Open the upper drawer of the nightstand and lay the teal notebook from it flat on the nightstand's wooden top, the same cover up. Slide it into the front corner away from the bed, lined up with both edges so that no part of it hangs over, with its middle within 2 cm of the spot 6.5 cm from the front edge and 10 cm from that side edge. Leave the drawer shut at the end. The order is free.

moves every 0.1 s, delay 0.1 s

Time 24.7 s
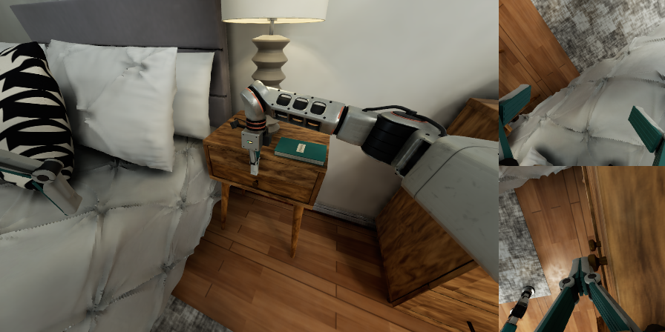C539 R510605373500600498539501592000e580545327 L428547279500600500407500463144e370502221

R504501511
hold
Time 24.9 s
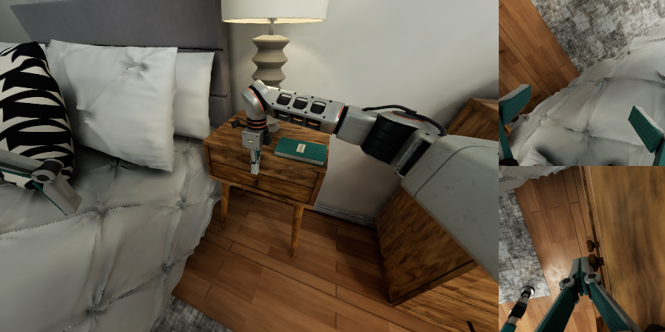C539 R511605374500600498539502592000e580545327 L428547279500600500407500463144e370502221

hold
hold
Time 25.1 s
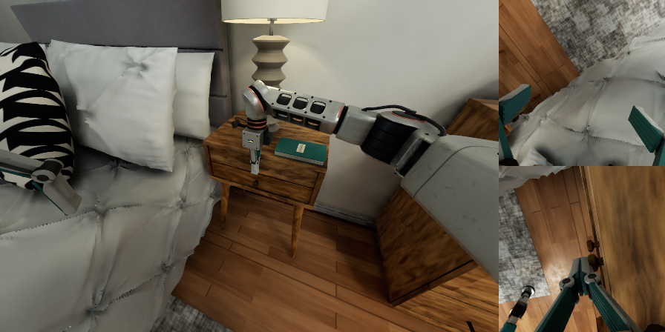C539 R511605374500600498539502592000e580545328 L428547279500600500407500463144e370502221

R501499503
R498495495
R493488483
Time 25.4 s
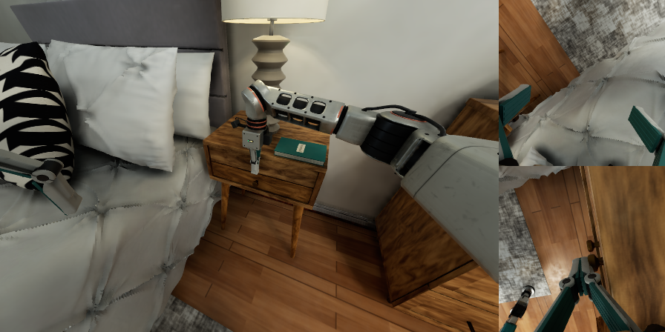C539 R511604373500600498539501592000e581544327 L428547279500600500407500463144e370502221

R487478470501500500540
R483465462501500500540
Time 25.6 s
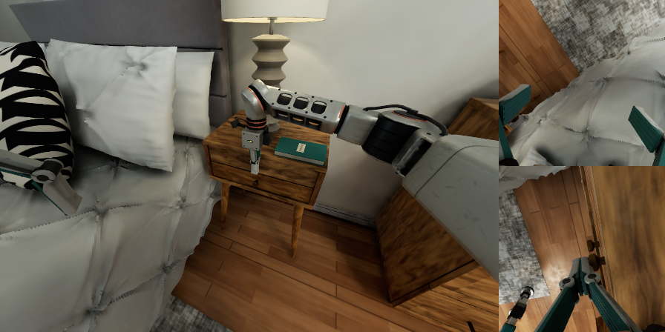C539 R510603371500600500539500592000e582543327 L428547279500600500407500463144e370502221

R484456462500500500540
R487452467499500500540e498477500
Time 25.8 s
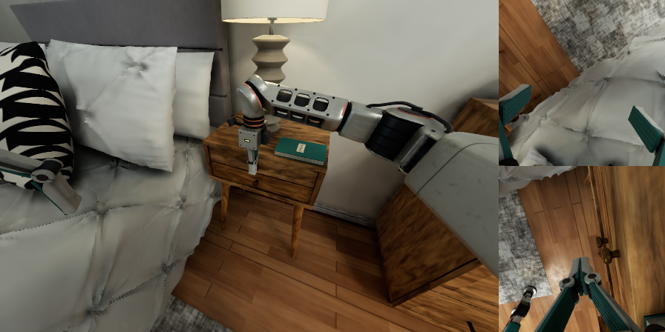C539 R507599366500600500539500592000e582542327 L428547279500600500407500463144e370502221

R489452473499500500540e495476500
R492461480499500500540
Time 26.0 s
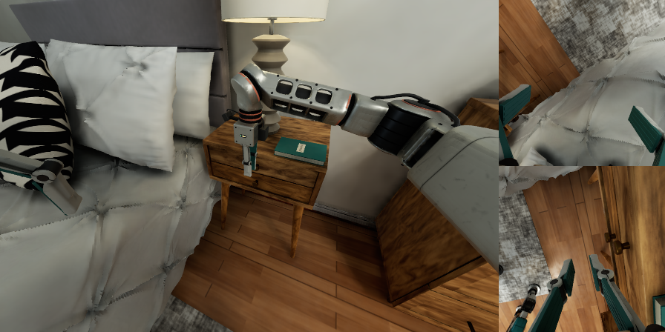C539 R505589360500600500539500592049e582536327 L428547279500600500407500463144e370502221

R494472486499500500540
R497483492499500500533
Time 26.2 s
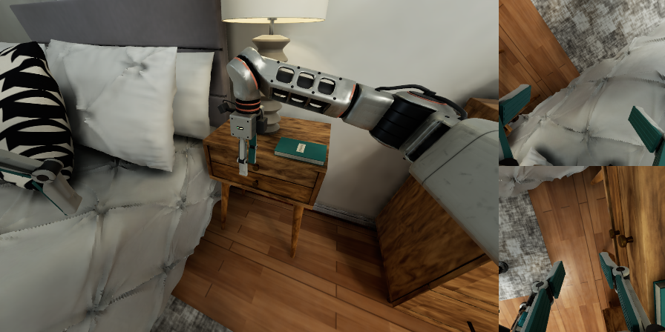C539 R503583356500600500539500592079e581533327 L428547279500600500407500463144e370502221

hold
hold
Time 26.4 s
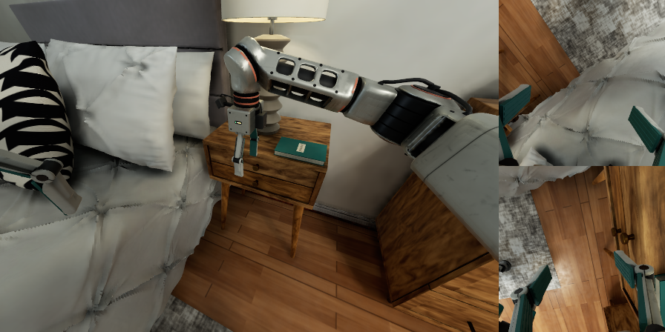C539 R503580355500600500539500592100e581532327 L428547279500600500407500463144e370502221

hold
hold
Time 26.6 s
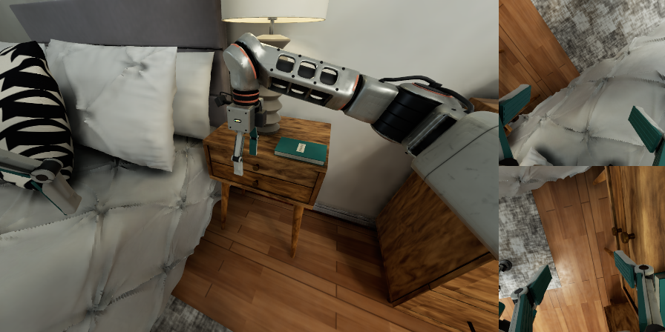C539 R503579355500600500539500592100e580532327 L428547279500600500407500463144e370502221

hold
hold
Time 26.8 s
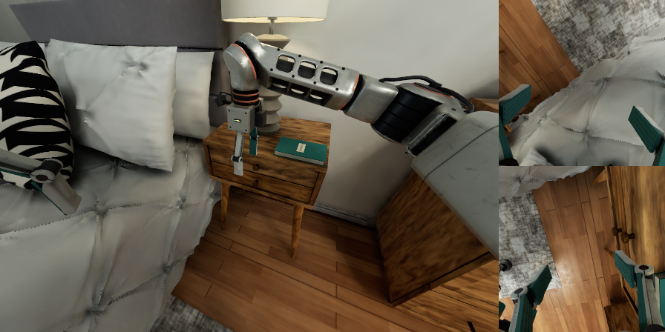C539 R503579355500600500539500592100e580532327 L428547279500600500407500463144e370502221

hold
hold
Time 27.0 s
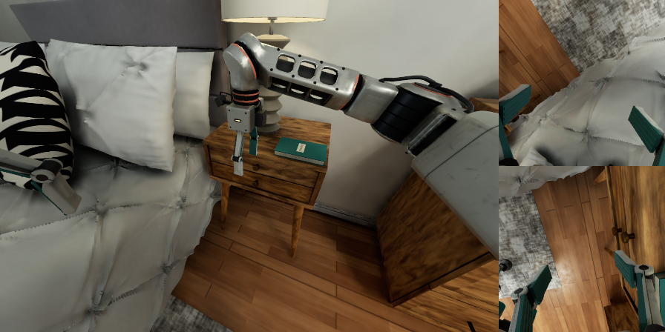C539 R503579355500600500539500592100e580532327 L428547279500600500407500463144e370502221

hold
hold
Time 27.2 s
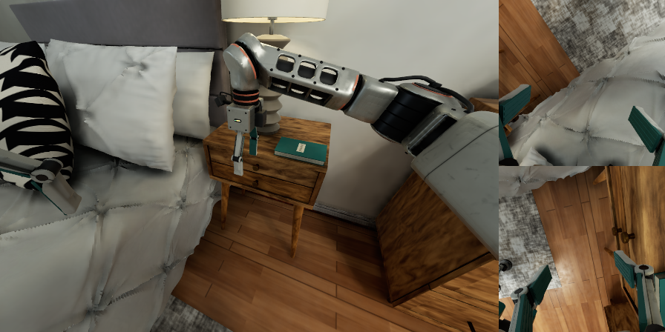C539 R503579355500600500539500592100e580532327 L428547279500600500407500463144e370502221

done
